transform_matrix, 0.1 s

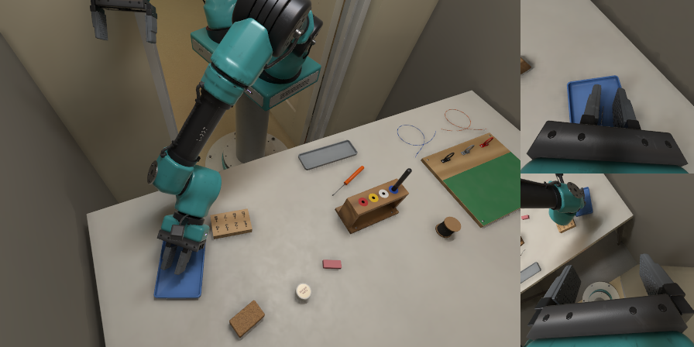R 531 170 351, 42 46 -79, 75 -67 1, 94. L 710 548 55, 73 44 -52, 51 -86 -1, 22. Camera 730 805 739, -40 -39 -83, -75 65 6
right matrix: 0.519 0.746 0.417 0.531 0.589 -0.666 0.458 0.170 0.619 0.008 -0.785 0.351; gripper: 0.094
left matrix: 0.451 0.512 0.731 0.710 0.264 -0.859 0.439 0.548 0.853 -0.005 -0.522 0.055; gripper: 0.022

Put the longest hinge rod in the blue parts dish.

left matrix: 0.453 0.511 0.730 0.709 0.264 -0.859 0.438 0.547 0.852 -0.005 -0.524 0.057
